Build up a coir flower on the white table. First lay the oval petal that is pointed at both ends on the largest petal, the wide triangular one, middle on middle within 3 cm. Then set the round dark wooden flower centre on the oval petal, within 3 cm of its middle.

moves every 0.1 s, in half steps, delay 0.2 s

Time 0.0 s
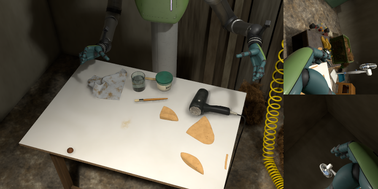C545 R434751570536482408411463473096t515488623i521606624m504606625r487607622l472604602e448771703 L603739529427496432440458567096t515512623i521394624m504394625r487393622l472396602e611769655

hold
Lm500502500
Li498500500m500519499r500511501l500502501
Li496500500m500544485r500542494l502524507
Li495500500m502555462r502564467l506554496
Lm502541456r503551448l507561468
Li498500500r502524456l505539455
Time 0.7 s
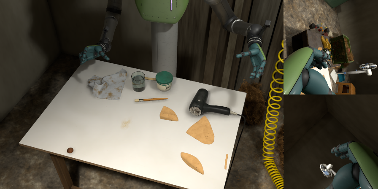C545 R434751570536482408411463473096t515488623i521606624m504606625r487607622l472604602e448771703 L603739529427496432440458567076t515512623i517395624m505447600r488449603l476437606e611769655

Lr501504479l501511465
Lm500501493l500499483
Li500501500r500499495
L493500494503498497500t500494501i500506501l501500497
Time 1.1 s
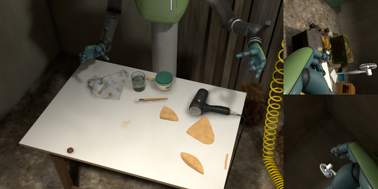C545 R434751570536482408411463473096t515488623i521606624m504606625r487607622l472604602e448771703 L603739529427496432440458567072t515512623i516395624m506457577r490461570l478461562e611769655

L481500485506496493500t500489501i500511501
L459502465509494488500t500488501i500515501
L439508446513492483500t500487500i500514500
L427516437515490481500t500487500i500513500
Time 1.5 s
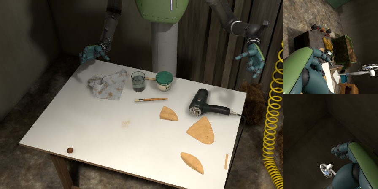C545 R434751570536482408411463473096t515488623i521606624m504606625r487607622l472604602e448771703 L597740524429505430435458563053t515501624i516409625m506457575r490460566l479461560e610772649

L421522435515488479500t500487500i500511500
L423530436515488479500t500494500i500506500
L429536439515490481500t500496500i500504500
L428542441515490479500t500497500
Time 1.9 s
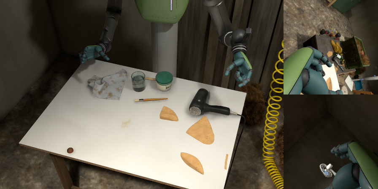C545 R434751570536482408411463473096t515488623i521606624m504606625r487607622l472604602e448771703 L581746509437523426424462552034t515488624i516421625m506457575r490460566l479461560e601778628

L429546443515488479500e445508431
L431550444515488479500t500499500i500502500m500500499
L433554446515490481500t500494499i500508499m500500498r500500498l500500498
L432556448515490481500t500498500i500502500m500500499r500500499l500500499e461492443
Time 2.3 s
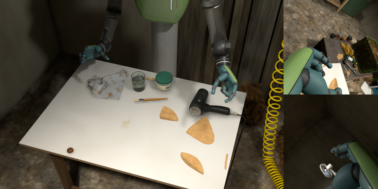C545 R434751570536482408411463473096t515488623i521606624m504606625r487607622l472604602e448771703 L568756497447539425415468543031t515486624i516423625m506457575r490460566l479461560e589780612

L436560449515490479500i499498500r500500501e476486438
L439564448515490479500m500500501r500500501l500500501e481480436
L436568449515490481500e473478436
L442568451515490481500e471474433
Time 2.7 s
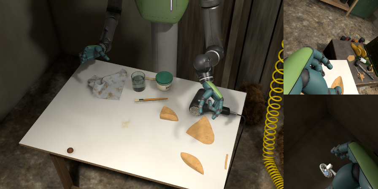C545 R434751570536482408411463473096t515488623i521606624m504606625r487607622l472604602e448771703 L554770486460555427408476533028t515484624i515424625m506457574r490460566l479461559e582777598

L444570453515490481500e469468433
L447572454515490481500e466464430
L449576455515490481500e460456428
L457574456515490481500e448454434
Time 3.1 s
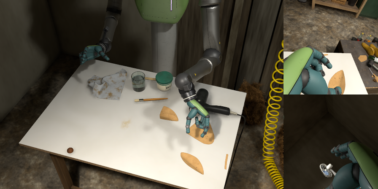C545 R434751570536482408411463473096t515488623i521606624m504606625r487607622l472604602e448771703 L543787475475568431403487523029t515484624i515423625m506457574r490460566l479461560e575771583

L470568462517490482500e433456446
L478556472515490483500
L488536483512492486500
L496518493508496492500
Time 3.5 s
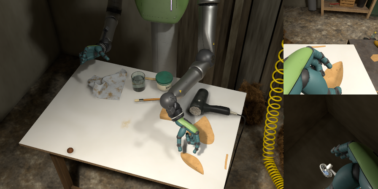C545 R434751570536482408411463473096t515488623i521606624m504606625r487607622l472604602e448771703 L536802466490578438401498514029t515484624i515423625m506457574r490460566l479461560e562761571

hold
L500502500
L500502500
hold
L500506498
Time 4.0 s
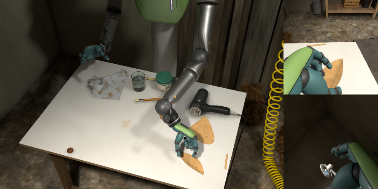C545 R434751570536482408411463473096t515488623i521606624m504606625r487607622l472604602e448771703 L536804465494580441401501512029t515484624i515423625m506457574r490460566l479461560e558758568

L500516492
L501524488
L500526490500500498500
L500522492
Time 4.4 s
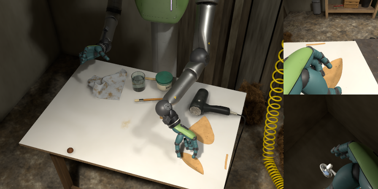C545 R434751570536482408411463473096t515488623i521606624m504606625r487607622l472604602e448771703 L536808464494580441401501512029t515484624i515423625m506457574r490460566l479461560e556757567

L499516496
L500512498
L500508500
L500506500
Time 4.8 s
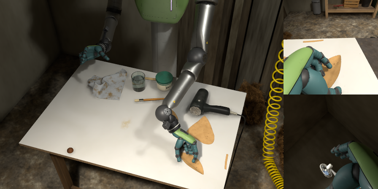C545 R434751570536482408411463473096t515488623i521606624m504606625r487607622l472604602e448771703 L536812463494581441401502512029t515484624i515423625m506457574r490460566l479461560e554755566

hold
hold
hold
L500502500
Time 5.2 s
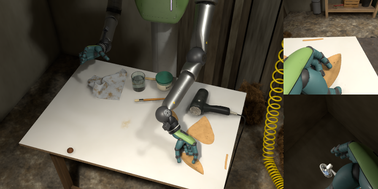C545 R434751570536482408411463473096t515488623i521606624m504606625r487607622l472604602e448771703 L536812463494581441401502512029t515484624i515423625m506457574r490460566l479461560e554755566

L500508500
L500510500
L500510500
L500500500
hold
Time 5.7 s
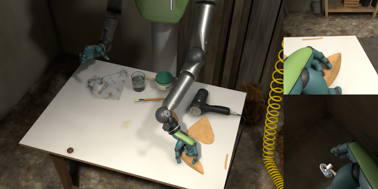C545 R434751571536482408411463473096t515488623i521606624m504606625r487607622l472604602e448771703 L536813463494580441401502512029t516484624i515423625m506457574r490460566l479461560e553755566

Lt499501500
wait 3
Lt499499500
Lt499495500i500504500
hold
Lt500495500i500504500
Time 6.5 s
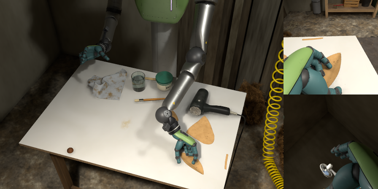C545 R434751570536482408411463473096t515488623i521606624m504606625r487607622l472604602e448771703 L536813463494581441401502512028t515483624i515424625m506457574r490460566l479461560e553755566

Lt500496500i500504500
Lt500496500i500504500
Lt500496500i500504500
Lt500496500i500504500
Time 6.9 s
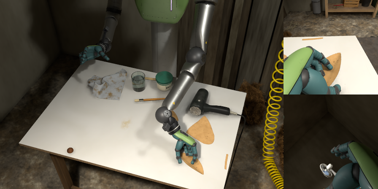C545 R434751570536482408411463473096t515488623i521606624m504606625r487607622l472604602e448771703 L536813463494581441401502512020t515478624i515428625m506457574r490460566l479461560e553755566

Lt500496500i500504500
Lt500496500i500504500
Lt499496500i500504500
Lt499495500i500504500
